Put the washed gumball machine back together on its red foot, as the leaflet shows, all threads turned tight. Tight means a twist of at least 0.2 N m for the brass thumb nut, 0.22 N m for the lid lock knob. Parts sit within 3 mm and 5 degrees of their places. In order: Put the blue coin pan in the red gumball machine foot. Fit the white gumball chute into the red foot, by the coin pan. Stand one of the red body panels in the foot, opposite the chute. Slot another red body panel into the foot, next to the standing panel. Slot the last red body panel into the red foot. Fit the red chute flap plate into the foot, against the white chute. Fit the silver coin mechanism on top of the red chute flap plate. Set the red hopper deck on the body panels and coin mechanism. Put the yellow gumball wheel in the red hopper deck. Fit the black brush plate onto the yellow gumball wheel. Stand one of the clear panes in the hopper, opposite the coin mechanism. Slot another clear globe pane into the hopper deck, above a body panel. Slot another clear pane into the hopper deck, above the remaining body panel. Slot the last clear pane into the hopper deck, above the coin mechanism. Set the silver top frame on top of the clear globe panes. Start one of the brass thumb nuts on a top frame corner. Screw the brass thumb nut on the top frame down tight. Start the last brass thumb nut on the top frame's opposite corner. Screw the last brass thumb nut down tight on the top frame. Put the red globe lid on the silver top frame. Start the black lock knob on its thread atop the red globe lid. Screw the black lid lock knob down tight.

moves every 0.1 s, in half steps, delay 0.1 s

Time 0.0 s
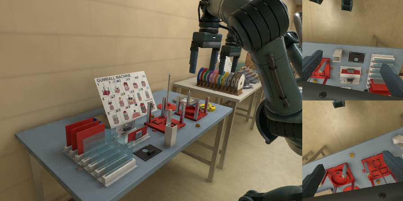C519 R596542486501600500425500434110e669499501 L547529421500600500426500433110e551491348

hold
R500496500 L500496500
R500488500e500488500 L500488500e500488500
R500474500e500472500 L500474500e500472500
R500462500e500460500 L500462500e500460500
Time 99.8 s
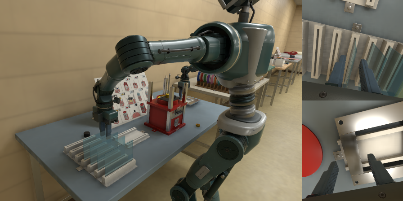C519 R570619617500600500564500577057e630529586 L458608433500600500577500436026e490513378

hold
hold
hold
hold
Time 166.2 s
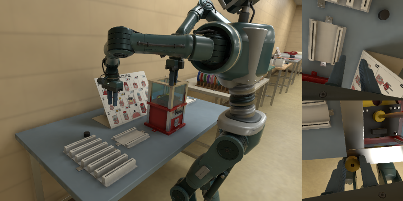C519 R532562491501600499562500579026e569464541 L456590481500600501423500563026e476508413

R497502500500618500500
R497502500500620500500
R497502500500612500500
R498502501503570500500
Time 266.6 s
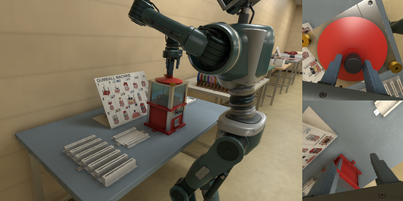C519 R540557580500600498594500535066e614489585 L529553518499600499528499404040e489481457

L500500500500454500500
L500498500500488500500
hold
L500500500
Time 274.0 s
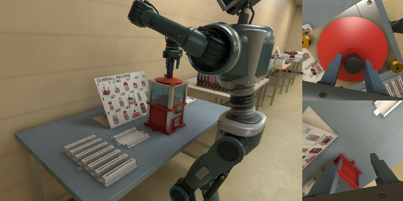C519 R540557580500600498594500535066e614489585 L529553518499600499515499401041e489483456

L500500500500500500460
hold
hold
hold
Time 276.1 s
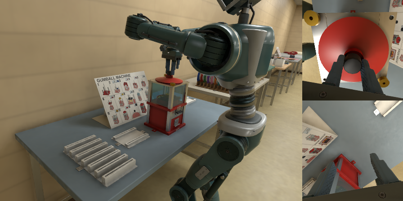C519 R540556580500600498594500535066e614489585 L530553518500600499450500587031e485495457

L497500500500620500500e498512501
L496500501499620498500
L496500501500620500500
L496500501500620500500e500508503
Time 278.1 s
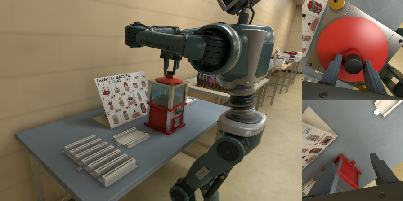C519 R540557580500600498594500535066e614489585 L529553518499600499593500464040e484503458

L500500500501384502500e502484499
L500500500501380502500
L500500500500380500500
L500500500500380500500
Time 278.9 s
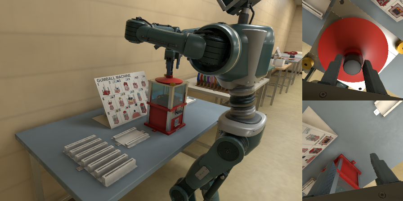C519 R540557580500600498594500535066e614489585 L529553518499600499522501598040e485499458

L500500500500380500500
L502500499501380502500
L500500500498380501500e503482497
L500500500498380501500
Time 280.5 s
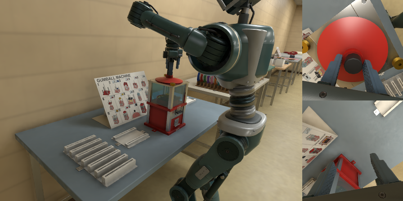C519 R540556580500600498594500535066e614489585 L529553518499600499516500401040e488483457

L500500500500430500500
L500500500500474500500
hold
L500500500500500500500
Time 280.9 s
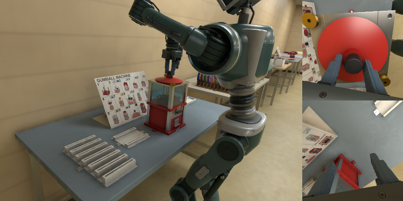C519 R540557580500600498594500535066e614489585 L529553518499600499556500417040e490481457

L500500500500500500460
hold
hold
hold
L498500501500508500500
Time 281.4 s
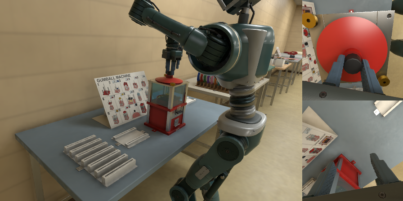C519 R540556580500600498594500535066e614489585 L529553517499600499556500417031e490481457

L498500501500548500500e497504500
L498500501500592500500
L498500501502614499500
L498500501500618497500e492522499
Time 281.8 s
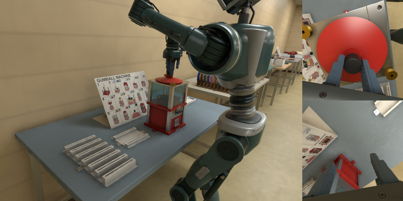C519 R540556580500600498594500535066e614489585 L529553518499600499525499403031e489482457

L498500501500618500500
L498500501500618500500
L498500501500618500500
L498500501499618498500e494516499
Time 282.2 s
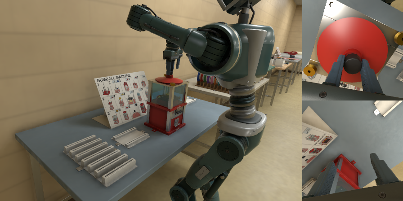C519 R540557580500600498594500535066e614489585 L529553518499600500443499418031e487487457

L498500501499618498500
L498500501502618499500
L498500501502618499500e494518499
L498500501500618497500
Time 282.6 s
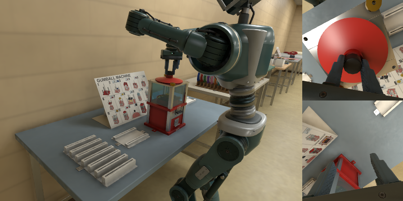C519 R540556580500600498594500535066e614489585 L529553518499600499400499491031e486492457

L498500501499618498500
L498500501499618498500e497512500
L497500500499618498500
L497500500499618498500
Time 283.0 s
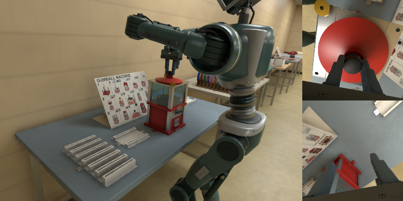C519 R540557580500600498594500535066e614489585 L529553518499600499429500570031e485495457

L497500500499618498500e497510500
L497500500499618498500
L498500501499618498500
L500500500499620498500
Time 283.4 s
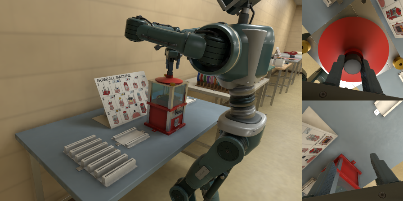C519 R540556580500600498594500535066e614489585 L529553518499600499506501600031e485498457

L502500499500622500500e500510503
L500500500500620500500
L502500499499620498500e501508504
L500500497499620498500
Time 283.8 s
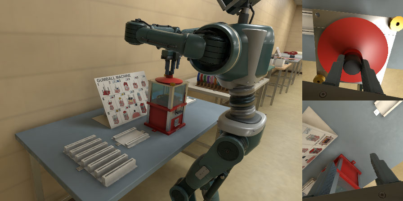C519 R540556581500600498594500535066e614489585 L529553518499600499580501560032e484501458

L499500498499622498500e499504498
L499502498500612500500
L497502500500572500500
L497500500500528500500
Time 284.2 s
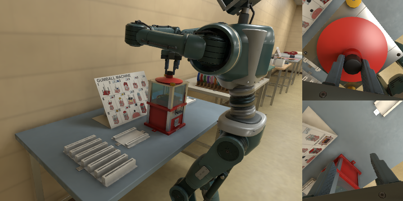C519 R540557580500600498594500535066e614489585 L529553518499600499598501480032e484502458

hold
hold
L497500500500502500510
L497500500500502500509
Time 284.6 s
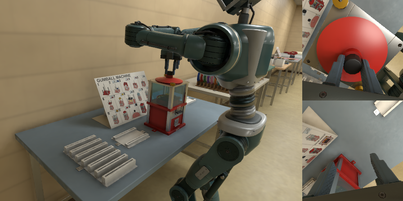C519 R540557580500600498594500535066e614489585 L529553518499600499595500468031e484503458

hold
hold
L500500500500478500500
L500500500500440503500
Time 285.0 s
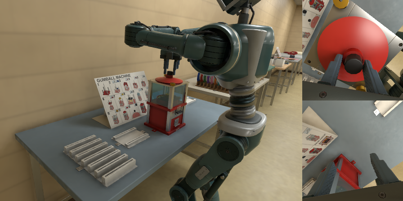C519 R540557580500600498594500535066e614489585 L529553518499600499595500467040e484503458

L500500500500412503500
L501500502500402500500e500486497
L500500500500402500500
L500500500500402500500
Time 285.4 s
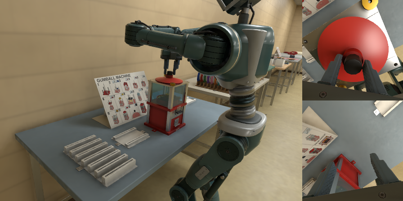C519 R540557580500600498594500535066e614489585 L529553518499600499597501522040e484501458

L500500500501402502500
L500500500500402503500
L500500500498402501500
L500500500500402500500e502486499
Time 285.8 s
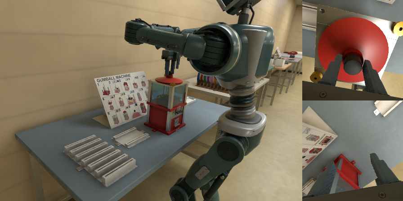C519 R540557580500600498594500535066e614489585 L529553518499600499558501581040e485500458

L500500500500424500500
L500500500500462500500
hold
L500500500
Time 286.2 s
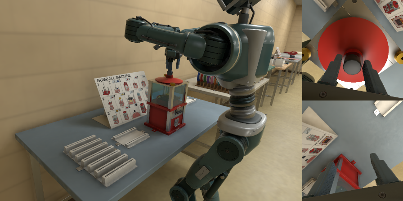C519 R540556580500600498594500535066e614489585 L529553518500600499510501600040e485498458

hold
L500500500500500500460
L500500500
hold
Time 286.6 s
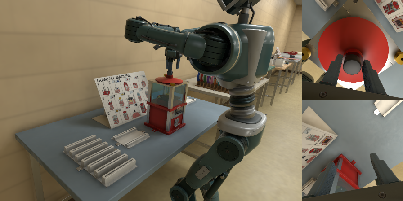C519 R540557580500600498594500535066e614489585 L529553518500600499509501600033e485498457

hold
hold
hold
L501500502500524500500
L501500502500566500500
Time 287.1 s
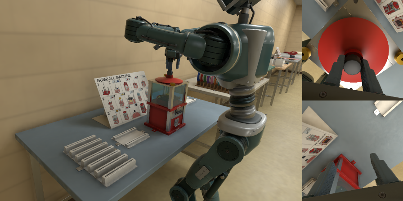C519 R540557580500600498594500535066e614489585 L529553518500600499511501599031e485498457

L500500500500598500500
L500500500499608498500e500508503
L498500501499586498500
L500500500500544500500
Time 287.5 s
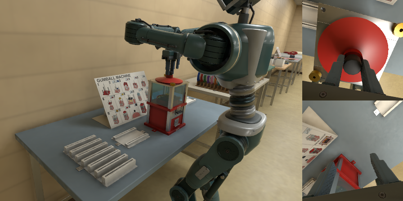C519 R540556581500600498594500535066e614489585 L529553518499600499569501572032e484500458

hold
hold
L499500498500502500525
hold
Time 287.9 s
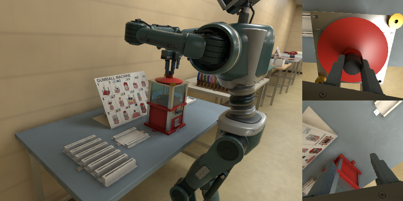C519 R540557580500600498594500535066e614489585 L529553518499600499577501564032e484500458

L500500500
hold
hold
hold
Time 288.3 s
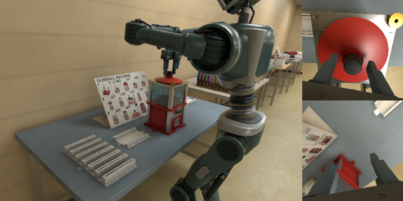C519 R540557580500600498594500535066e614489585 L529553518499600499577501564056e484500458

L500496500
L497472497
L488450492
L463448474
L433458454e475484432
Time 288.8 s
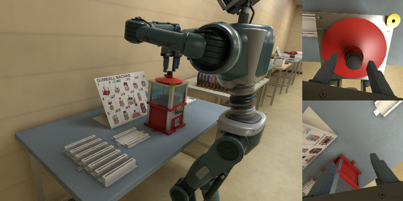C519 R540557581500600498594500535066e614489585 L528548517499600499577501563056e484498457

L416470442e470490410
L413478442502500499500e475498409
L423482447
L433486454
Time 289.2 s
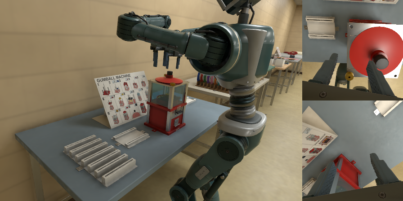C519 R540556580500600498594500535066e614489585 L512541506500600500577500564056e479496440

L445490462
L459492472
L477496485
hold
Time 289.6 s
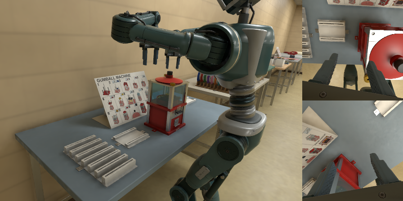C519 R540557580500600498594500535066e614489585 L500538498500600500577500564056e477497428

hold
hold
hold
hold
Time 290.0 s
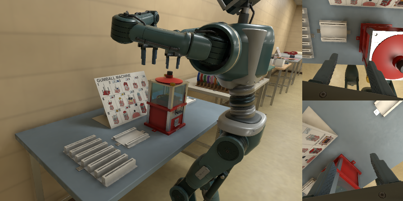C519 R540557580500600498594500535066e614489585 L499538497500600500577500564056e477497427

hold
hold
hold
hold
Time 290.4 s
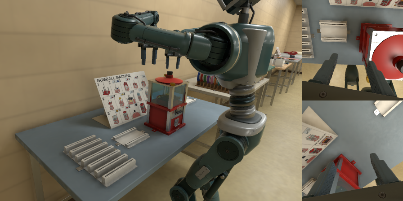C519 R540557580500600498594500535066e614489585 L499538497500600500577500564056e477497427

hold
hold
hold
hold
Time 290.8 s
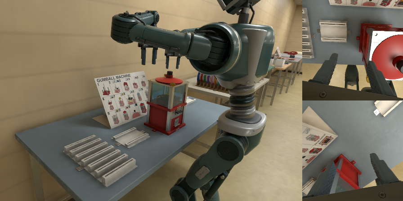C519 R540557580500600498594500535066e614489585 L499538497500600500577500564056e477497427

done
